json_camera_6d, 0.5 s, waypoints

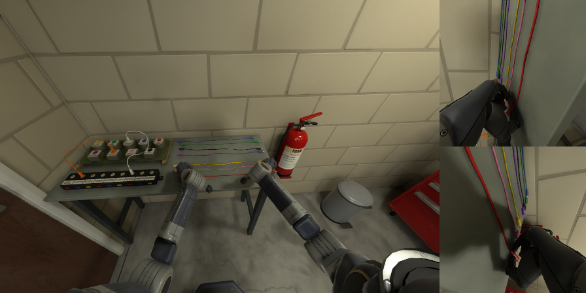R 283 142 787, 68 52 52, -4 -68 73, 1, tips 17 35 105, 19 57 107, 7 43 69, -9 40 61, -21 39 55. L -208 159 768, -66 47 58, -15 68 -72, 1, tips 18 -35 105, 19 -57 107, 7 -44 69, -10 -40 61, -21 -40 56. Base. Camera 627, 0 -75 -66
{"right": {"position": [0.283, 0.142, 0.787], "rotation": [-0.733, 0.517, 0.441, -0.043, -0.682, 0.730], "gripper": 0.001, "thumb": [0.017, 0.035, 0.105], "index": [0.019, 0.057, 0.107], "middle": [0.007, 0.043, 0.069], "ring": [-0.009, 0.040, 0.061], "little": [-0.021, 0.039, 0.055]}, "left": {"position": [-0.208, 0.159, 0.768], "rotation": [0.735, 0.561, 0.382, -0.147, 0.681, -0.717], "gripper": 0.001, "thumb": [0.018, -0.035, 0.105], "index": [0.019, -0.057, 0.107], "middle": [0.007, -0.044, 0.069], "ring": [-0.010, -0.040, 0.061], "little": [-0.021, -0.040, 0.056]}, "base": [0.000, 0.000, 0.000]}

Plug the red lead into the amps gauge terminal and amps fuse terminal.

{"right": {"position": [0.275, 0.104, 0.756], "rotation": [-0.651, 0.566, 0.506, -0.037, -0.690, 0.723], "gripper": 0.000, "thumb": [0.017, 0.037, 0.105], "index": [0.019, 0.054, 0.106], "middle": [0.007, 0.044, 0.064], "ring": [-0.009, 0.041, 0.059], "little": [-0.021, 0.040, 0.053]}, "left": {"position": [-0.199, 0.124, 0.736], "rotation": [0.647, 0.610, 0.456, -0.143, 0.685, -0.714], "gripper": 0.000, "thumb": [0.018, -0.037, 0.105], "index": [0.020, -0.054, 0.106], "middle": [0.007, -0.045, 0.064], "ring": [-0.010, -0.041, 0.058], "little": [-0.022, -0.041, 0.052]}, "base": [0.000, 0.000, 0.000]}
